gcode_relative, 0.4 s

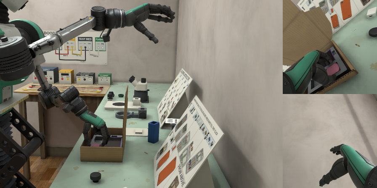R 647 -130 1284, 88 -20 -44, 45 64 62, 96, tips 15 -12 123, 21 106 124, 4 106 125, -13 107 122, -28 104 102. L 400 -56 827, 0 0 -100, -100 3 0, 40, tips 15 -20 124, 24 -74 125, 6 -74 126, -10 -40 66, -22 -39 59. Base. Camera 578 -1172 1285, 0 98 -22, 100 0 2

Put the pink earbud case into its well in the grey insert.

T1 G91 G1 X-24.7 Y0.8 Z-57.8 A19.5 B26.3 C-7.5 S96.0
T2 G91 G1 X0.0 Y0.0 Z0.0 A0.0 B0.0 C0.0 S40.1
